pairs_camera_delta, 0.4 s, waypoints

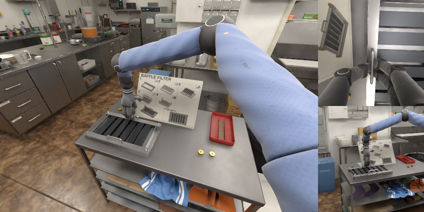R -176 63 895, 0 81 58, -35 55 -76, 0, tips 0 -5 174, 15 4 176, -15 4 176. Head -9 35. Camera 634, 0 -81 -58

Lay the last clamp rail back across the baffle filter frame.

position x=+0 y=+0 z=+0 rotation rx=+0.0 ry=+0.0 rz=+0.1 grip=+22 thumb thumb_x=+0 thumb_y=-22 thumb_z=+3 index index_x=+0 index_y=+21 index_z=+1 middle middle_x=+0 middle_y=+21 middle_z=+1
